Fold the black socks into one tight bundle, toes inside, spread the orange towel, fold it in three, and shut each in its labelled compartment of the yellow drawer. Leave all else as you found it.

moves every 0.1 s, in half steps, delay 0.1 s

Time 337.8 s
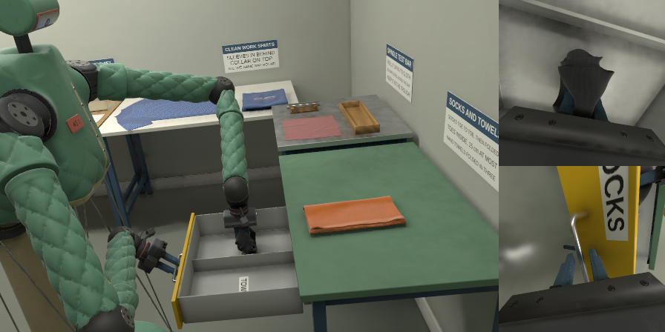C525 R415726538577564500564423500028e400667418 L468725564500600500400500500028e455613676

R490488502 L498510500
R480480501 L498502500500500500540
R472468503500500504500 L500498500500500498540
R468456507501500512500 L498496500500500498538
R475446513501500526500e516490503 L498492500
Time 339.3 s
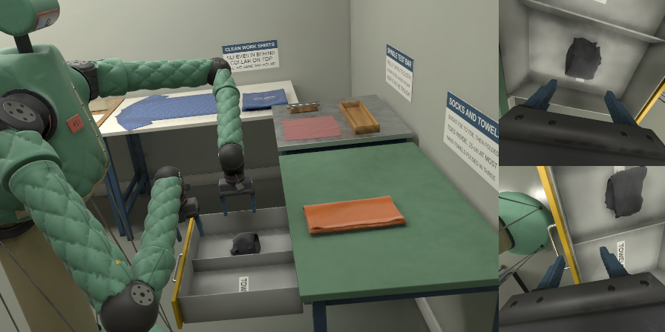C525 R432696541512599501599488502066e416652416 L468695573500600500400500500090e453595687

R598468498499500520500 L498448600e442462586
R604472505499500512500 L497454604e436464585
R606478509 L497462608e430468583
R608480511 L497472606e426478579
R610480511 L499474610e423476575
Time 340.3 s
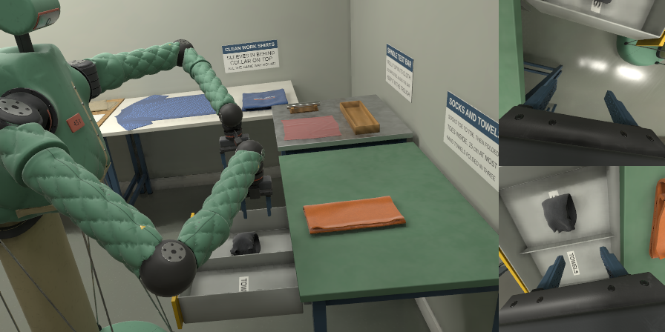C525 R487684545499600500600501502066e437637428 L468678629500600500400500500090e413580731

R608482509 L499478606
R606490509 L498480602
R606500507 L496480596
R598516504 L497484568
R592524502 L498488544e480496507
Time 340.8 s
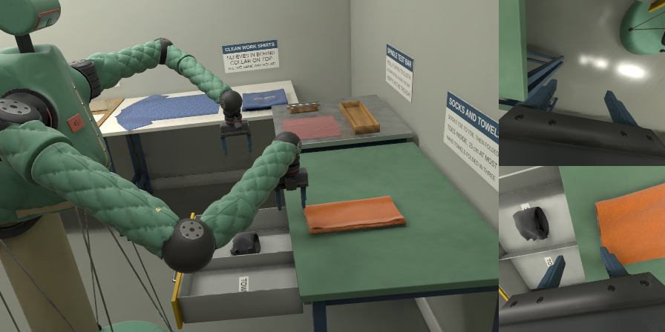C525 R516683548499600500600501502066e447633439 L468674655500600500400500500090e389577743

R568526499 L501494518e500496500
R544518498 L500496504e508496498
R518508497
hold
R498496498
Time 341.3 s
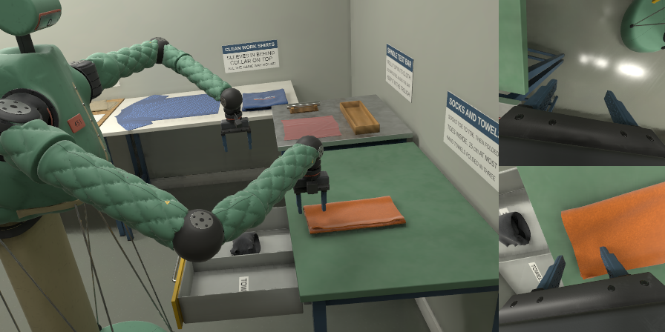C525 R529688548499600500600501503066e451632447 L468674659500600500400500500090e384576745

hold
hold
hold
hold
R498498496 L500496498
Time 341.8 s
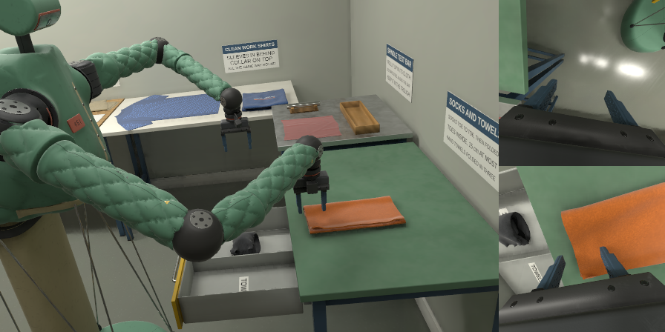C525 R529687548500600500600500502066e451632447 L468673659500600500400500500090e384576745

hold
R498498498
hold
hold
R496518500501500488500
R494538500501500478500e488516493
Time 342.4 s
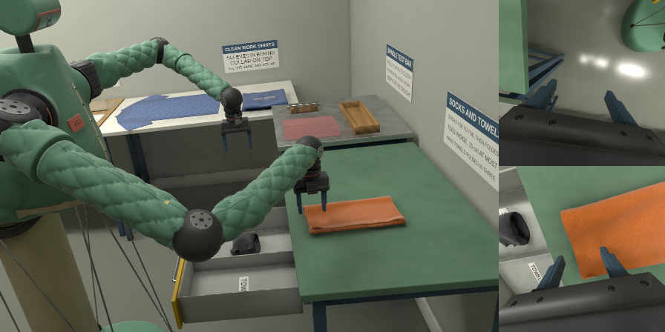C525 R529688548500600500600500502066e451632447 L468673659500600500400500500090e385576745

R490546500501500478500
R496534500501500482491
R498522500501500488500
R504508500500500492476
R506502500500500494500
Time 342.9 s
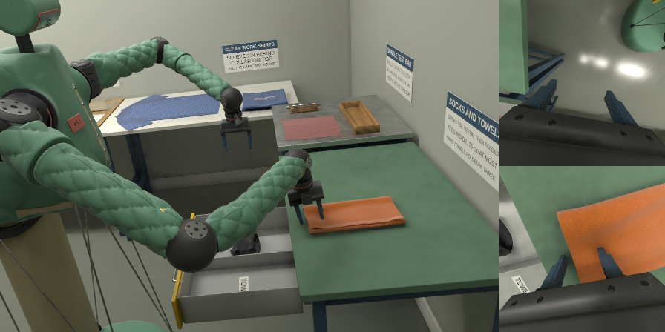C525 R528697548516599501599484502048e448636444 L468673659500600500400500500090e385576745

R510500498500500494490
R512498497500500492490
R512500497500500492490
R512500499500500490490
R512500499500500492490
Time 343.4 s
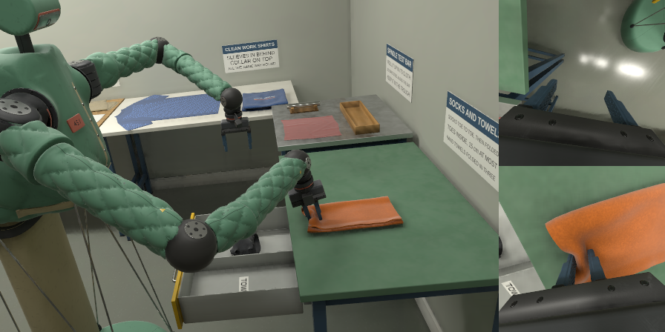C525 R531697549522598501598478502023e447636444 L468673659500600500400500500090e385576745

R512500499500500492490
R512500499500500492492
R508502498500500494492
R504502496500500496493
R502502498500500498493
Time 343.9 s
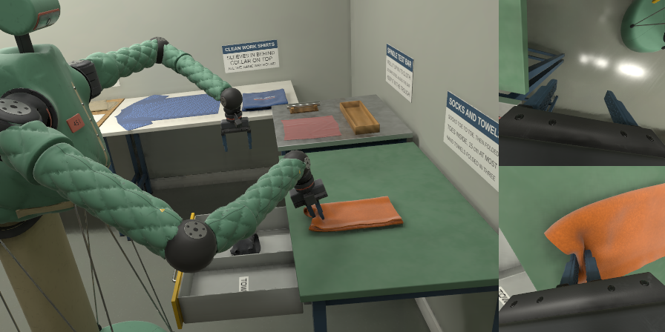C525 R535697549529596501596471502013e447636444 L468673659500600500400500500090e385576745

R500502498500500500494
hold
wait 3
R498494498
R498484498
R498466496
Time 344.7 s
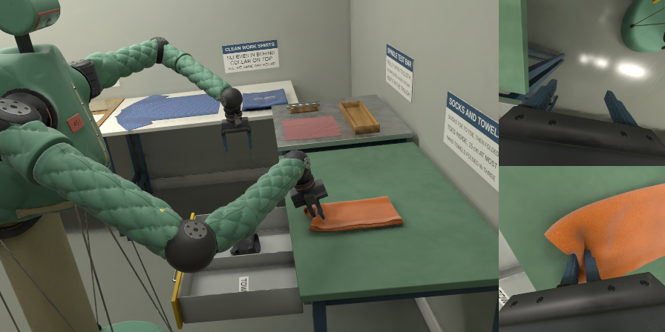C525 R535696549529596501596471502012e447636443 L468673659500600500400500500090e385576745

R498448494
R497426488500500506500 L496496498
R495414480499500512500
R491406470499502520500e520454497
R490402460499502526500e520450495
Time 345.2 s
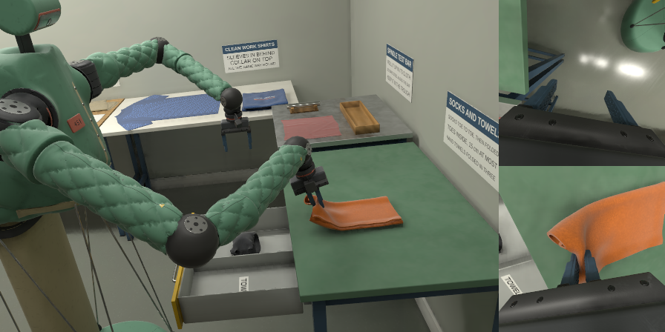C525 R535685547527596501596473502012e449630441 L468673659500600500400500500090e385576745

R488400453499502528500e518452495
R482400449501502528500e514456491
R470404449501502522500
R458408448499502516500
R444412448
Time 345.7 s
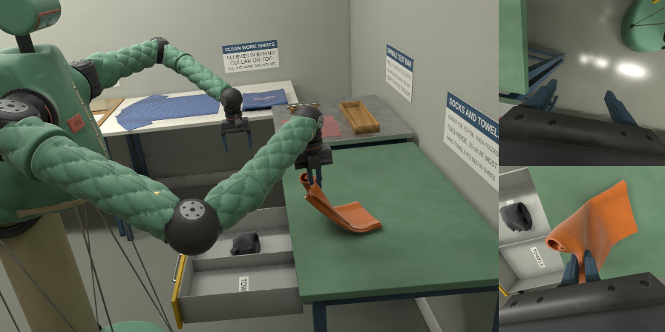C525 R532660537506600500600494501012e451618435 L468673659500600500400500500090e385576745

R434416447e482466451
R430424449e481444441
R428424447e479440441
R432430451e476436443
R432440455e474436445
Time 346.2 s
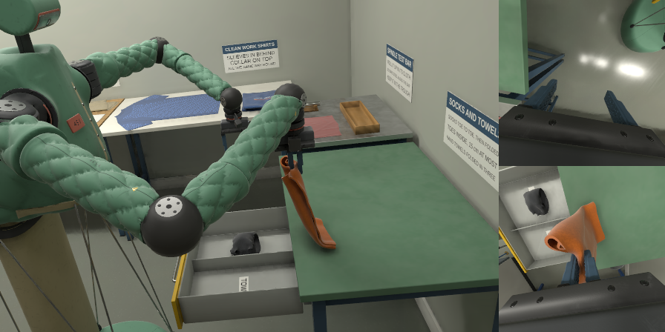C525 R515638522502600500600498500011e445606419 L468673659500600500400500500090e384576745

R438454459e474456455
R439470465e474484465
R447480470e475496471
R455488476e481498479
R465492482500500502500
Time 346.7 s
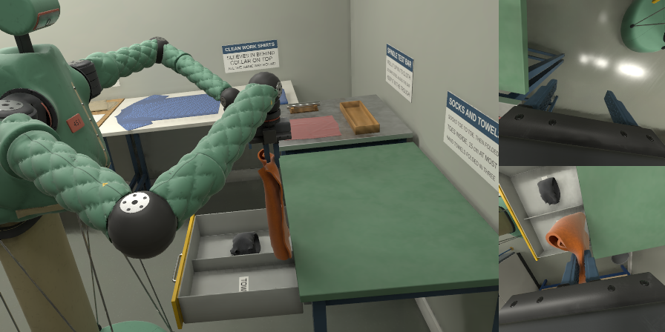C525 R500627513501600500600499500011e437596405 L468673659500600500400500500090e384576745

R475494487
R486496493
hold
hold
hold
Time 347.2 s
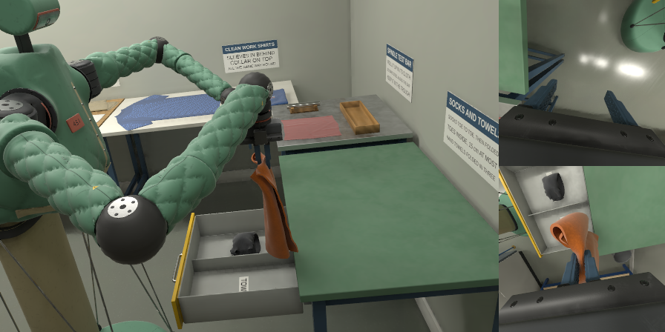C525 R495626510501600500600499500011e434596402 L468673659500600500400500500090e385576745

hold
hold
hold
hold
hold
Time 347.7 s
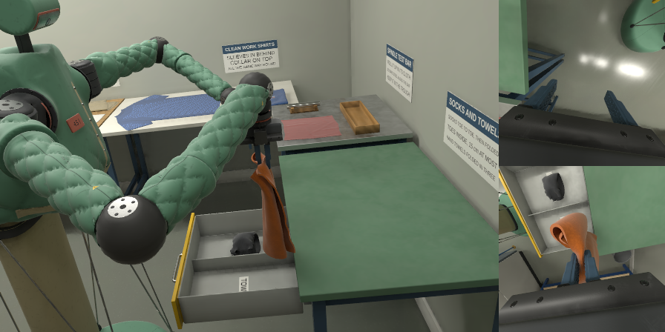C525 R495626510500600500600500500011e434596402 L468673659500600500400500500090e385576745

R500512498
R504530496
R510556496
R516570497
R520576497
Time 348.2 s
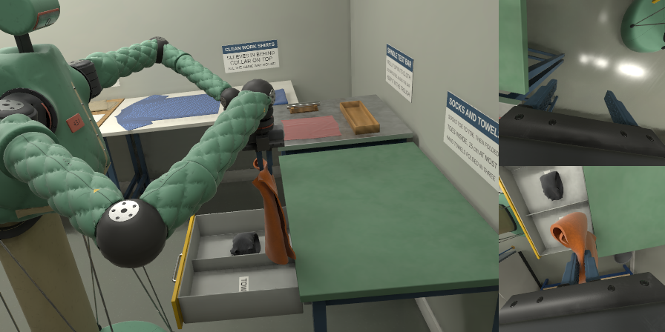C525 R496633510500600500600500500011e433598402 L468673659500600500400500500090e385576745

R522572497
R520572499
R514570499
R498570498e498530508
R480572497e492528502
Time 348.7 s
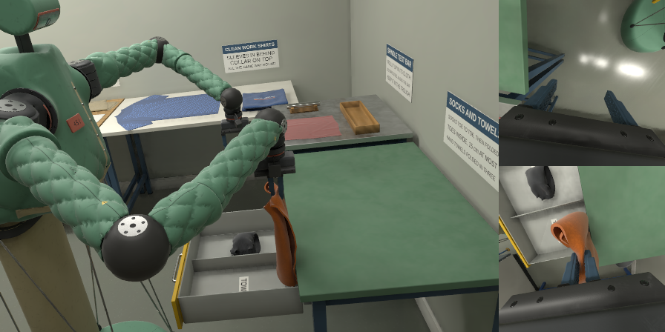C525 R502652510500600500600500500011e433607404 L468673659500600500400500500090e385576745

R458570498
R440570499
R428568499
R422570499
R416574498
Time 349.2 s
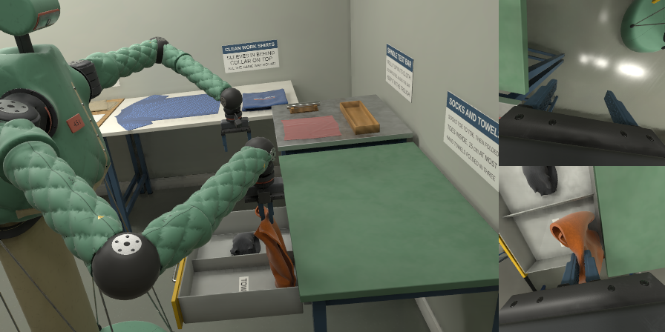C525 R493670510501600500600499500011e427615401 L468673659500600500400500500090e384576745

R416574500
R420574498
R418578498e470530491
R418580498500500502500
R420578498
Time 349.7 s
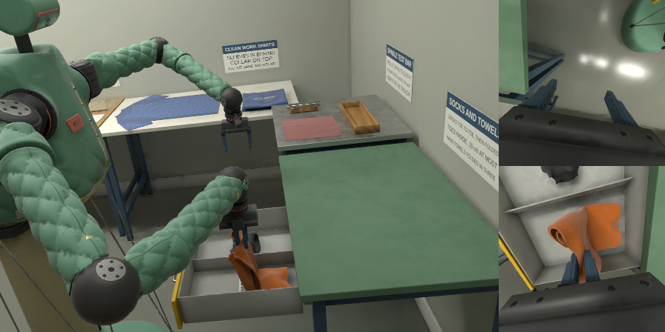C525 R472689510501600500600499500011e417623397 L468673659500600500400500500090e385576745

R424576499
R428572499
R434568499
R440564499
R450552500
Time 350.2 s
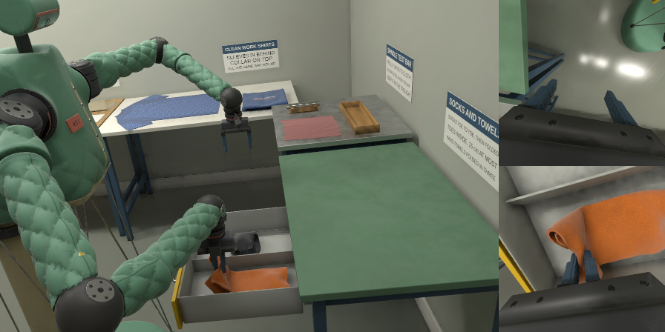C525 R451711510500600499600500500011e408632395 L468673659500600500400500500090e385576745

R458544500500500500510
R468530499
R478518499502500500520
R484506499
R486502499500500500509
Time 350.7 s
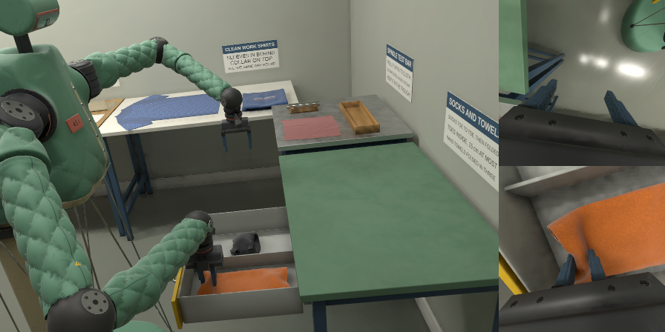C525 R442722510500600500600500500031e403637394 L468673659500600500400500500090e385576745

R484500497
R482498497
R476490499
R472478499
R474456499e502482490
